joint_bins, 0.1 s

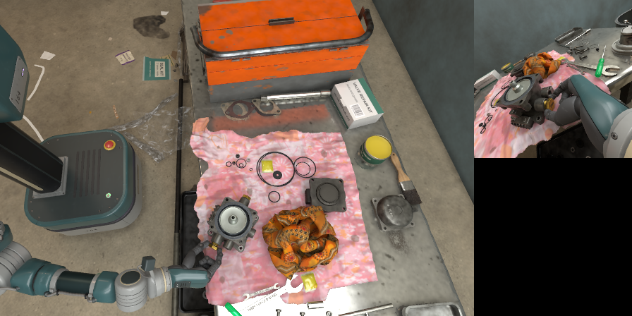R joints -14 38 22 93 84 -36 23, 514 -406 35, 55 68 -48, 78 -62 0, 13, tips 15 28 125, 16 67 125, 6 44 72, -10 40 64, -21 39 57. Torso joints 357. Camera 553 -514 862, 8 40 -91, 99 -15 2

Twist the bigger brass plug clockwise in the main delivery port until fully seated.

128 128 128 128 128 128 128 0 128 128 128 128 128 128 128 128 127 128 128 128 128 128 128 128
